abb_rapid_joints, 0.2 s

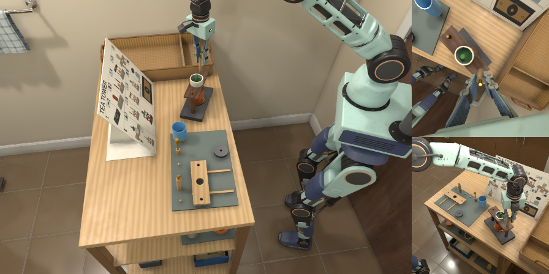R joints -5 53 -26 69 23 63 89, 643 -100 198, 1 0 -100, 93 -38 1, 18. Torso joints 441. Base. Camera 308 851 969, 19 -58 -79, -95 -31 0
MoveAbsJ [-5.2,52.8,-26.4,69.3,23.4,62.7,89.5], vmax, fine, tool0;
g_MoveTo 18.0;
Set_torso [440.8];
Set_base [0.0,0.0,0.0];

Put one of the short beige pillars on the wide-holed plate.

g_MoveTo 31.1;
